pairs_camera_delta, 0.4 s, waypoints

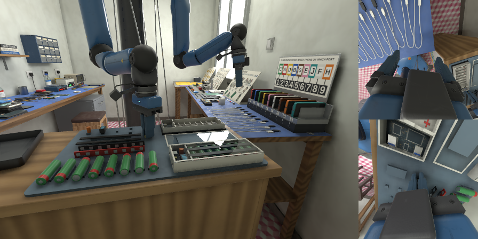R -100 43 529, -1 94 33, 68 25 -69, 7. L 289 -174 791, 11 96 25, -33 27 -91, 94. Base. Camera 1102, 1 -94 -33

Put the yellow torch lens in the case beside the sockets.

R: position x=+0 y=-5 z=-1 rotation rx=+0.0 ry=+0.5 rz=+0.2 grip=-7 | L: position x=+0 y=+0 z=+0 | base forward=+0 left=+0 turn_left=+0.0
